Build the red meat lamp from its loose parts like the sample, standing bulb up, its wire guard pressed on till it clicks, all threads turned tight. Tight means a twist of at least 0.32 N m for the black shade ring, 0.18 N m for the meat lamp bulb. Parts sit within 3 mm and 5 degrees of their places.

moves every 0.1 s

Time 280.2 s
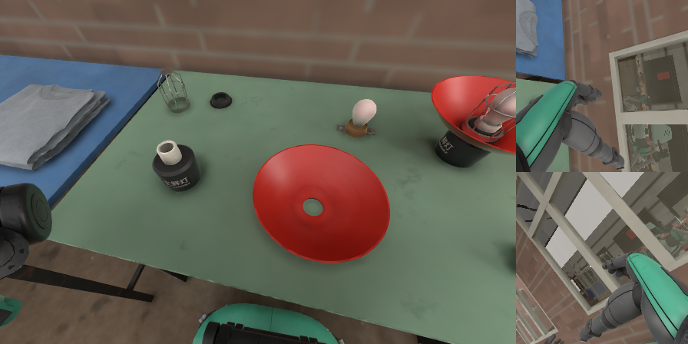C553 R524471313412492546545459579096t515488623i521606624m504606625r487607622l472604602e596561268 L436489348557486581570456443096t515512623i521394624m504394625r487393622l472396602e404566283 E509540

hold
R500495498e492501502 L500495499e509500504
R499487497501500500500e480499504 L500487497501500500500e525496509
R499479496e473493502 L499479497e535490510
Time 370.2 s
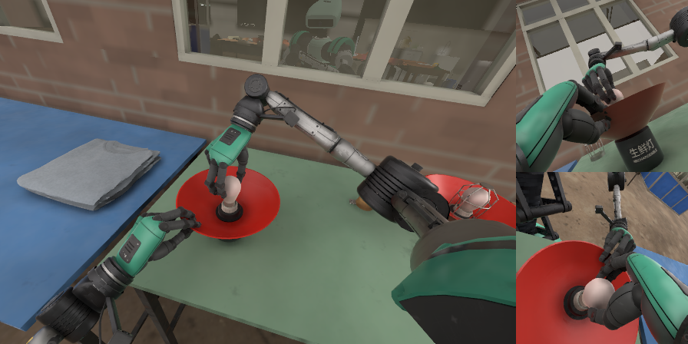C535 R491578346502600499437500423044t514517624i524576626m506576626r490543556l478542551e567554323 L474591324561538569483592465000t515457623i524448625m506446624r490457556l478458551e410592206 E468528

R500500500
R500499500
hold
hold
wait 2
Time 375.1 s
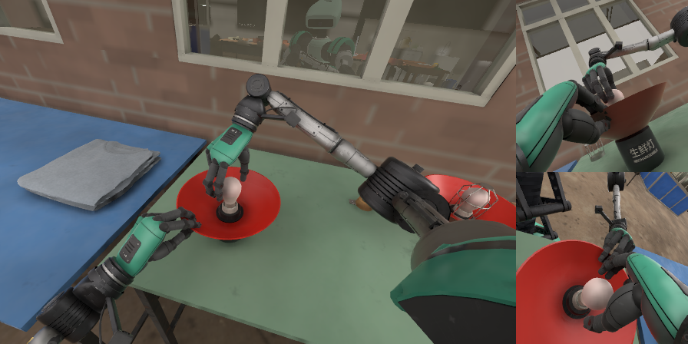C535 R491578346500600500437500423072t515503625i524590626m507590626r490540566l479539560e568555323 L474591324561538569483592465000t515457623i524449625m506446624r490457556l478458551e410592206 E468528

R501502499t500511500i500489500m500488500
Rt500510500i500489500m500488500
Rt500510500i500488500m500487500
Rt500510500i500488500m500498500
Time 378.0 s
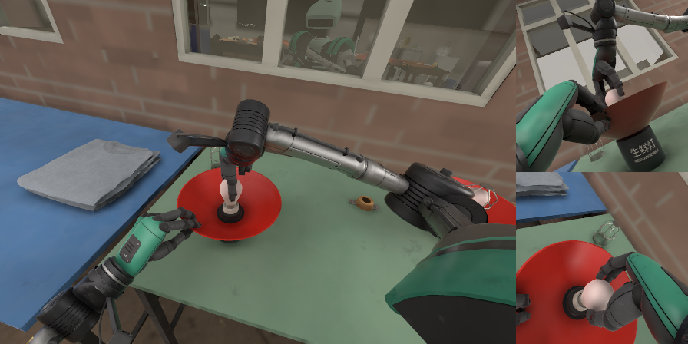C535 R491578346500600500473500596051t515512624i525578625m506580626r490541557l478541552e580554318 L474591324562538569483592465000t515457623i524449625m506446624r490457556l478458551e410592206 E468528

R501499500499456500500t500491500i499509500l501499505
R501499500499450501500t500496500r500501505
R501499500499448501500r500500505l500500503
R500499501499448502500r500499504l500500502
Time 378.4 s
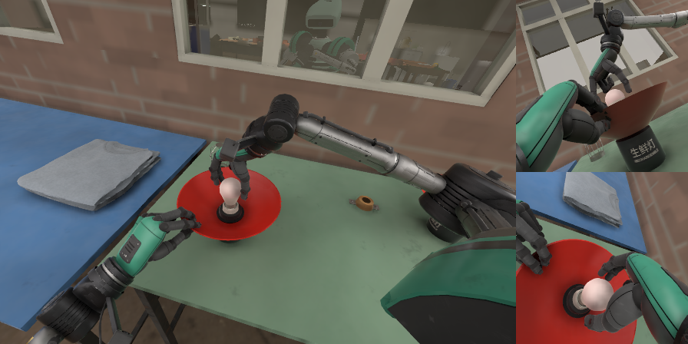C535 R491578346502600500417502555067t515505624i524587625m506587626r490541563l478540557e591549313 L474591324561538569483592465000t515458623i524449625m506446624r490457556l478458551e410592206 E468528

R500499501499449502500t500501500r500499503l500500502
R500500501499449501500 Lm498523484
R500500501499448501500r500500501e474509514
R499500500499448501500
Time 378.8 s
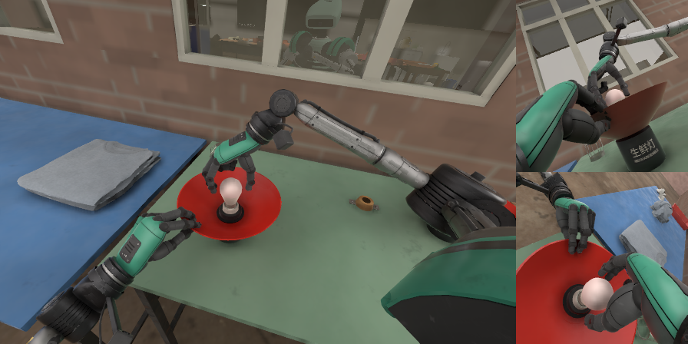C535 R491578346501600500402501481066t515506624i524587625m506587626r490540566l478540559e585552316 L474591324561538569483592465000t515458623i524449625m506446624r490457556l478458551e410592206 E468528

R499501500499449500500l501499501
R500502500499457500500
R500501500499468500500
R500500499500482499500
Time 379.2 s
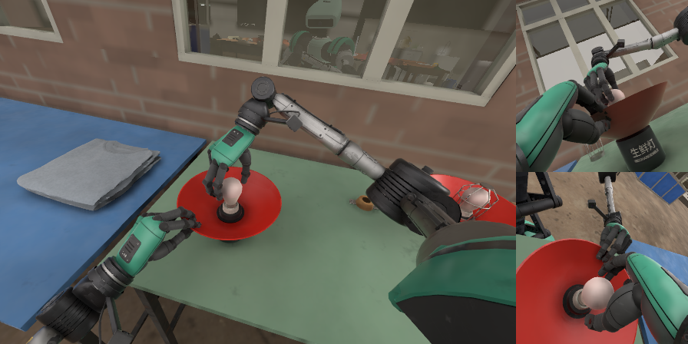C535 R491579346500600500429500430066t515506624i524587625m506587626r490540566l479539559e570555322 L474591324562538569483592465000t515458623i524449625m506446624r490457556l478458551e410592206 E468528

R500500499500494499500
hold
R500500500500500500500
hold
Rt500502500i500498500m500498500
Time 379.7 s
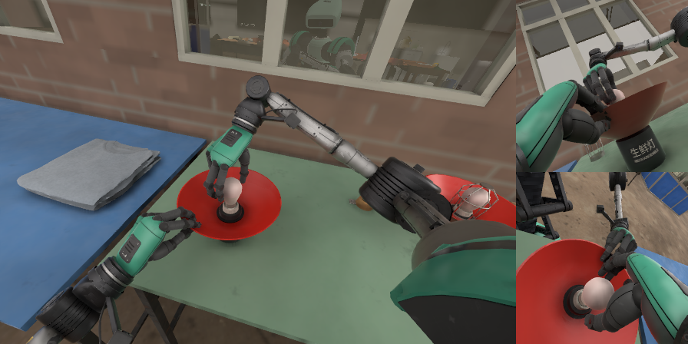C535 R491579346501600500437501422066t515506624i524587625m506587626r490540566l479539559e568555323 L474591324562538569483592465000t515458623i524449625m506446624r490457556l478458551e410592206 E468528

R500499500t500507500i500493500m500493500
R501499500500500501500t500512500i500488500m500488500
Rt500511500i500488500m500488500
Rt500510500i500488500m500488499
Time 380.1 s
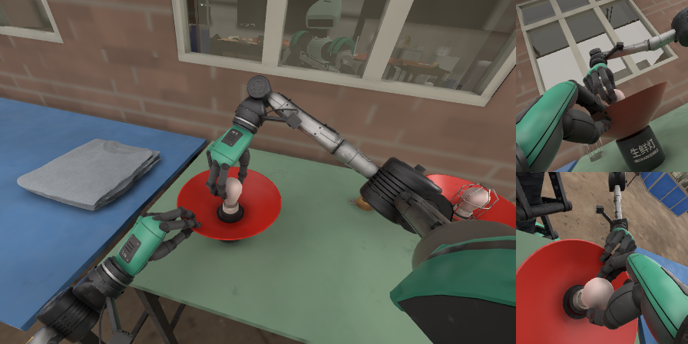C535 R491579346500600500437500422047t515515625i524578626m506578626r490540566l479539559e569555322 L474591324562538569483592465000t515458623i524449625m506446624r490457556l478458551e410592206 E468528

Rt500501500i500499500m500498499
R501499500500501500500t501514497i499494498m500493497r500501498l500500498
R501500500500511500500t502527493i498488497m500488495r500500497
R500500500500525500500t503531492i498485497m500485495r500500497l501500497
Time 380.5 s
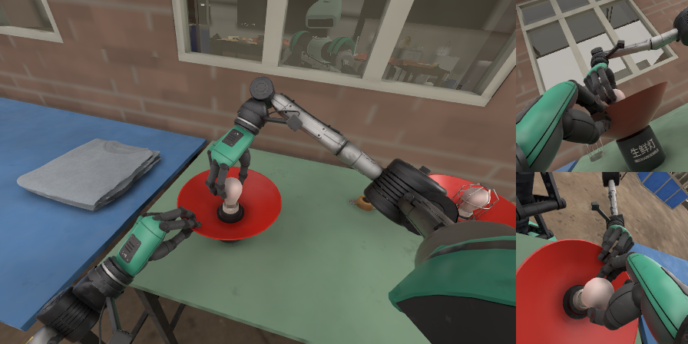C535 R491579346500600500428500431044t514517624i524577625m506576625r490540564l479539558e571555322 L474591324562538569483592465000t515458623i524449625m506446624r490457556l478458551e410592206 E468528

R500500500501539499500t503532492i498483497m500483495r500500497e536494488
R500500500501548499500r500500497l501501497
R500500499500542501500r500500497
R500500499500528501500t504531491r500500497l500500498
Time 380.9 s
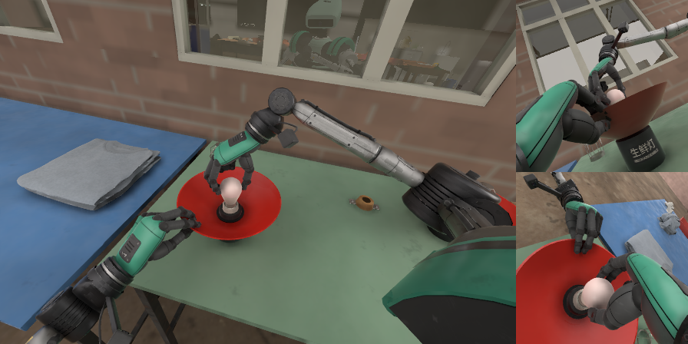C535 R491579346500600500401500484044t514517624i524576625m506576625r491540560l479540554e585552316 L474591324562538569483592465000t515458623i524449625m506446624r490457556l478458551e410592206 E468528

R500500500500520500500r500500497l500500498
R500500500500519500500
R500500500501519500500
R500500500501519500500r499501499l500501499
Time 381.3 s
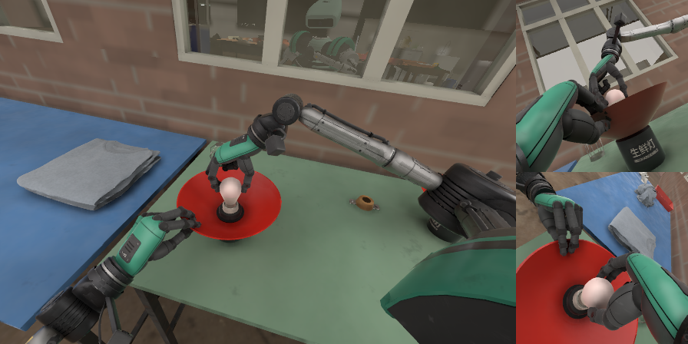C535 R491579346500600500401500513044t515517624i524576625m506576625r491540558l479540553e590550314 L474591324562538569483592465000t515458623i524449625m506446624r490457556l478458551e410592206 E468528

R500501500500530499500
R500501499500544499500
R500501499501552499500r500501499l500501499
R499501499501554499500
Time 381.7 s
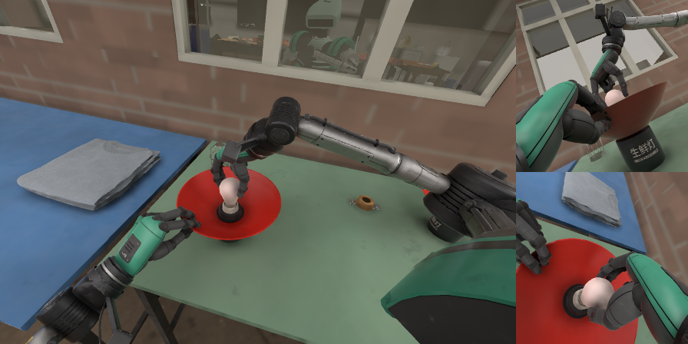C535 R491579346500600500430500571044t515517624i524576625m506576625r490541557l478541551e591549313 L474591324561538569483592465000t515458623i524449625m506446624r490457556l478458551e410592206 E468528

R499501500500554499500
R499501500500553499500r500502499e460512519
R499501499501537499500
R499500499501516499500
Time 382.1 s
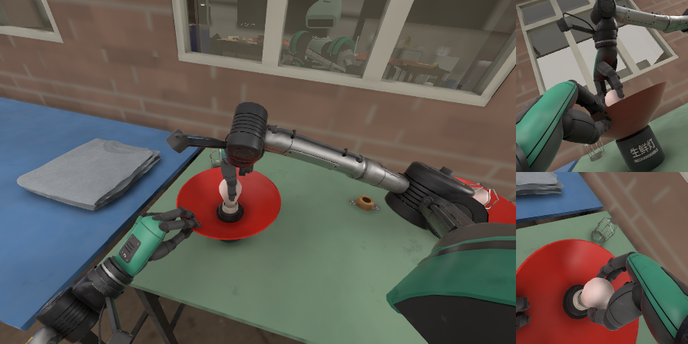C535 R491579346499600501485499599044t515517624i524576625m506576625r490543556l478542551e579553319 L474591324561538569483592465000t515458623i524449625m506446624r490457556l478458551e410592206 E468528

hold
hold
Rt503529493i499485497m499485496
Rt501513498i499493499m500493499
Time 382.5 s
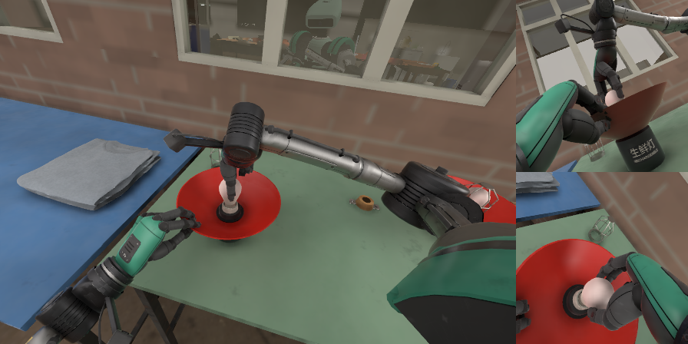C535 R491579346500600500486500599044t515517624i524576625m506576625r490543556l478542551e577554319 L474591324561538569483592465000t515458623i524449625m506446624r490457556l478458551e410592206 E468528

R500499500t500499500i499500500m501500500
R500498500500498499500t500499500i500501500m501501500
R500497500500489500500t500499500i500502500m500502500
R500497500499478500500t500499500i500502500m500502500
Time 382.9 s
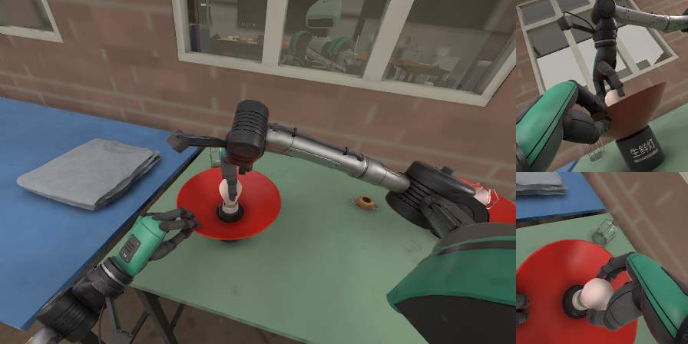C535 R491578346500600500475500597049t515514624i524579625m506578626r490543556l478542551e579553319 L474591324562538569483592465000t515458623i524449625m506446624r490457556l478458551e410592206 E468528

R501498499499465500500t500497500i500504500m500503500
R501499499499454501500t500491500i500508500m500509499r500498504l500500503
R501500500499450501500i500508500m500510499r500499503l500499503
R501500501499449501500t500495500i500505500m500506500r500498507l501498506
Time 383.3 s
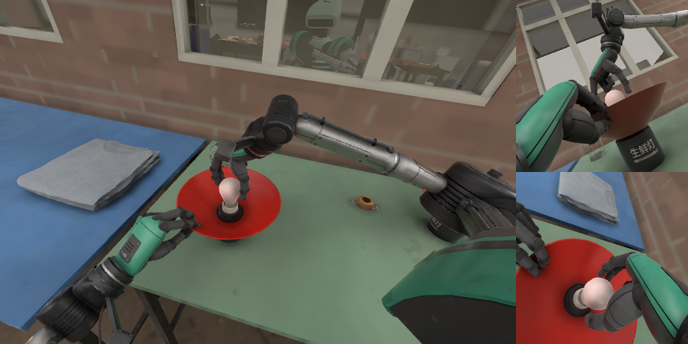C535 R491578346502600500419502559066t515506624i524587625m506588625r490542559l478541554e590549314 L474591324561538569483592465000t515458623i524449625m506446624r490457556l478458551e410592206 E468528

R500500501499449502500m500501500r500500504l500499503
R500499501499449502500r500500504l500500503
R500499501499449501500r500500502l500500502
R500499500499449501500t500501500r500500502
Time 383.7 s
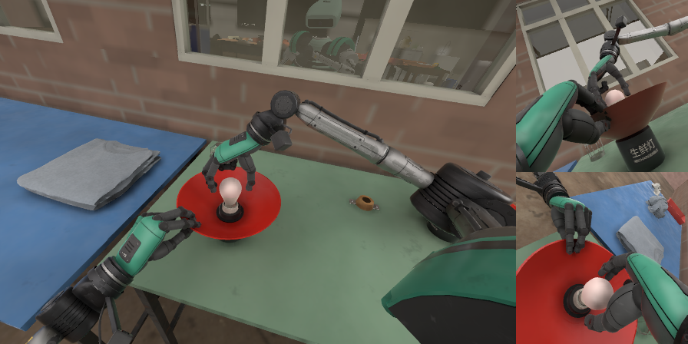C535 R491578346501600500401501487067t515506624i524587625m506588625r490541564l478540558e588551315 L474591324561538569483592465000t515458623i524449625m506446624r490457556l478458551e410592206 E468528

R500501499499449501500
R500502500499450500500r500499501l500500501e461506516
R500502500499459500500r500499501
R500501499499471500500r500499501l501499501
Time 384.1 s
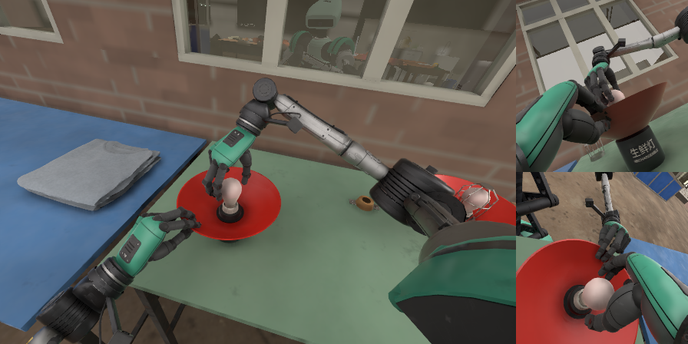C535 R492579346500600500430500428066t515506624i524587625m506588625r490540566l478540559e573554321 L474591324561538569483592465000t515458623i524449625m506446624r490457556l478458551e410592206 E468528

R500501499499484499500
hold
hold
hold
R501500500501501500500t500506500i500495500m500494500
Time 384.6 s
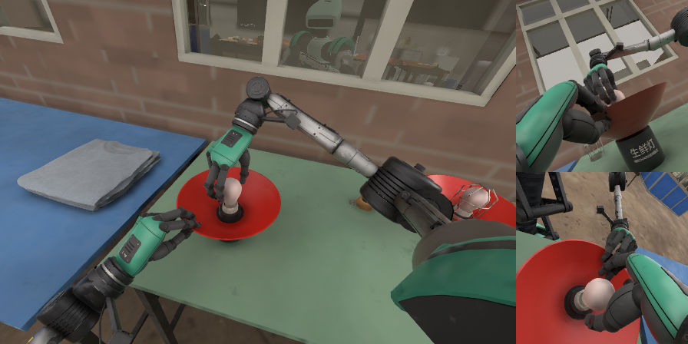C535 R491579346501600499437500422066t515506624i524587625m506588625r490540566l479539560e569554323 L474591324561538569483592465000t515458623i524449625m506446624r490457556l478458551e410592206 E468528

R501499500502501501500t500511500i500489500m500489500
Rt500512500i500488500m500488500
Rt500511500i500488500m500488500
Rt500505500i500501500m500501500
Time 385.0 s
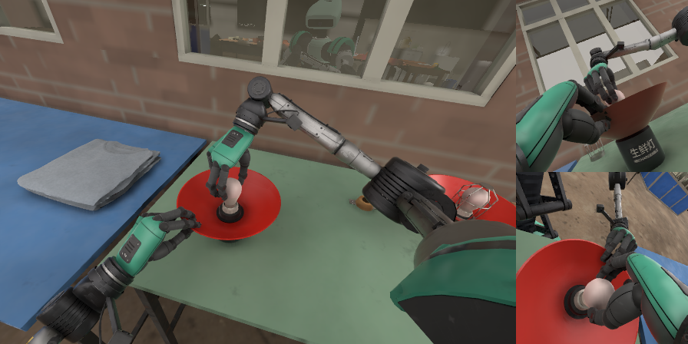C535 R492579346500600501436501423046t515516625i524577626m506578626r490540566l479539560e570554322 L474591324561538569483592465000t515458623i524449625m506446624r490457556l478458551e410592206 E468528

R500500500500502500500t501509498i499495499m500495498r500500499l500500499
R500501501500514500500t502521496i499490498m500489497r500500497l500500497
R500501500500528500500t503530492i498483497m499483495
R501501500500541500500i498484497r500500497l501500497
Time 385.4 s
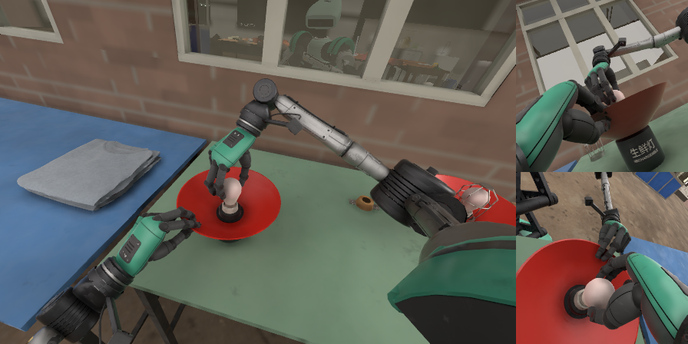C535 R492579346500600501422501438044t515518624i524576625m506578625r490540563l479539557e575554320 L474591324561538569483592465000t515458623i524449625m506446624r490457556l478458551e410592206 E468528

R501501500500551500500t503531491i498482496m499482495r500500497l501501497e542490483
R500501501501555500500r500500497
R501501501501555500500r500500497l500500498
R501502500501555500500t501530491r500500497l500500498
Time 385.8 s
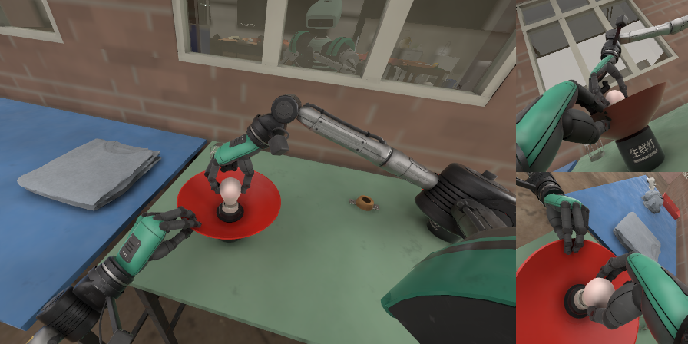C535 R491579346501600500401501512044t516518624i524576625m506578625r491540560l479540554e591550314 L474591324561538569483592465000t515458623i524449625m506446624r490457556l478458551e410592206 E468528

R501502500501554500500
R501502500500554500500
R501502501500555499500t501530492r499501499l500501499
R500502501501554499500
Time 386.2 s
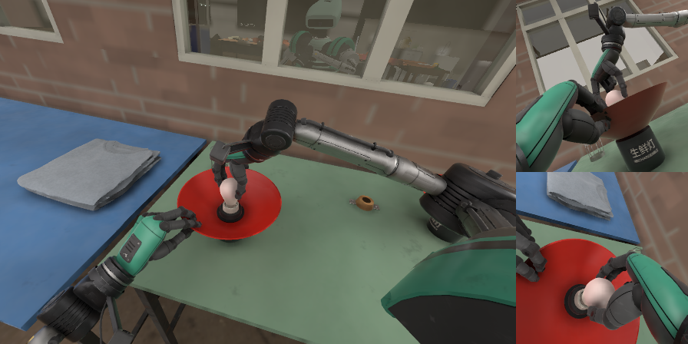C535 R491579346500600500440500580044t516518624i524576625m506578625r490540558l479540552e589550314 L474591324561538569483592465000t515458623i524449625m506446624r490457556l478458551e410592206 E468528

R501502501501550499500e462513517
R501501500501533499500i498483497r500501499l500501499
hold
hold
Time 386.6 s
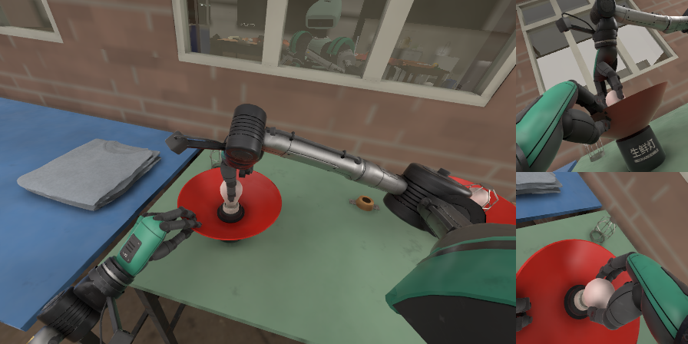C535 R491579346499600501484499599044t515518624i524576625m506577625r490541557l478541551e578554319 L474591324562538569483592465000t515457623i524449625m506446624r490457556l478458551e410592206 E468528

Rt501531491r500502499
Rt501525494i498487498m500487497r500501499
Rt500510498i499495499m500495499r499500500
Rt500499500i500501500m500501500r500499501
R501500500t500499500
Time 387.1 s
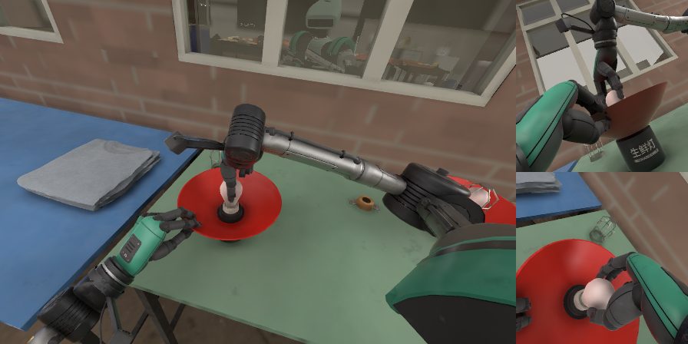C535 R491579346500600501484499599047t516516624i524577626m506579625r490541557l478542551e578554319 L474591324562538569483592465000t515458623i524449625m506446624r490457556l478458551e410592206 E468528

R501499500500499499500t500499500i500501500m500502500
R501498500500491500500t500499500i500502500m500502500
R501497500500480500500t500495500i500505500m500505500r500500501l500500501
R501497500499466500500t499489500i500511500m500510500r500500502l500499504
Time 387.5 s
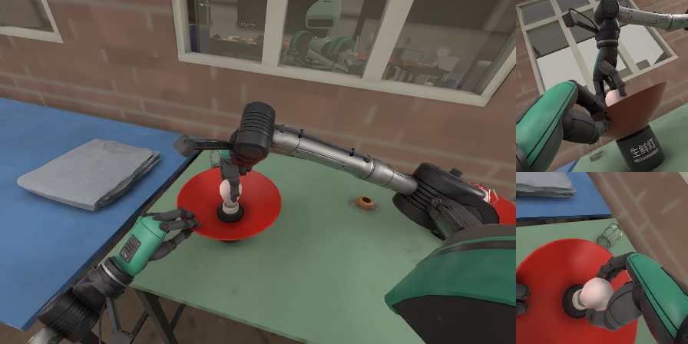C535 R491579346501600500464500593055t516512624i524581626m506583625r490541557l478541552e582553318 L474591324562538569483592465000t515458623i524449625m506446624r490457556l478458551e410592206 E468528

R500499500499455500500t499491500i500508500m500507500r500499506l500499503
R500499500499450501500t500496500m500503500r500499504l501498505
R500499500499449501500l500500503
R500499500500449501500t500501500m500499500r500500502l500500503
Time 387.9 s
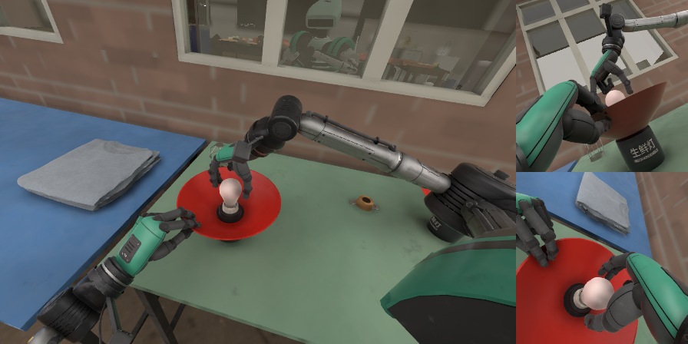C535 R491579346502600500410501544067t515506624i524588626m506588625r490540562l478540557e592549313 L474591324561538569483592465000t515458623i524449625m506446624r490457556l478458551e410592206 E468528

R500499501500450502500l500500502
R500499501499449502500r500500502
R500499500499449501500r500500502e474509514
R499500500499449500500r500500502l501500501
